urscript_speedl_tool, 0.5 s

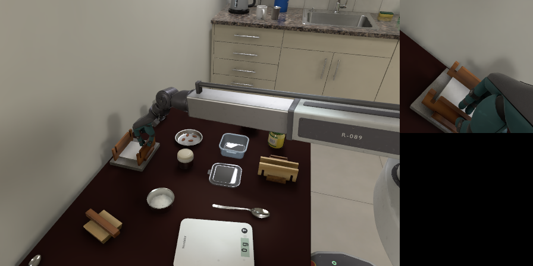R -214 693 899, 3 100 -4, -95 4 30, 13, tips 15 33 122, 23 61 123, 6 61 123, -8 30 74, -18 31 65. Base. Camera 768, 0 58 81, 100 0 0

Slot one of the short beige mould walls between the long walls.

speedl(in_tool([-0.017, -0.122, -0.047, 0.00, 0.01, 0.54]), a=5)
rq_move(218)
set_thumb([0.000, 0.000, 0.000])
set_index([0.002, 0.002, -0.001])
set_middle([0.000, 0.000, 0.000])
set_ring([-0.002, 0.004, 0.007])
set_little([0.000, 0.001, 0.012])
set_base([0.000, 0.000, 0.000])
